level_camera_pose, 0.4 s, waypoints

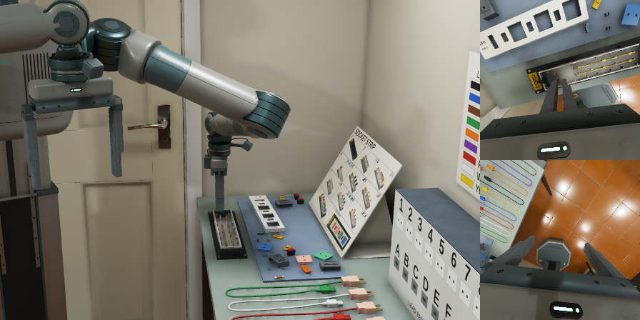R -276 369 1099, 0 100 0, -87 0 -49, 128. L -57 743 1925, 0 100 0, -1 0 -100, 12. Base. Camera 803, 0 30 96, 100 -1 0
R431592525500600500413500451128 L486686731500600500499500400012 B500500500

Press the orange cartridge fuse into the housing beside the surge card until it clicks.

R431592524500600500413500451128 L497685706500600500434500425012
